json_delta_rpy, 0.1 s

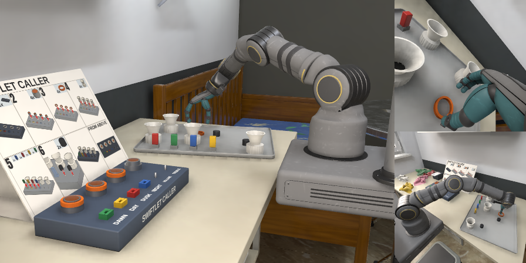R 532 -379 57, -1 1 -100, 100 1 -1, 56, tips 12 5 105, 20 73 105, 6 74 105. Base. Camera 74 1064 395, 30 -92 -24, -95 -31 1

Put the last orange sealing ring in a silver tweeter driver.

{}
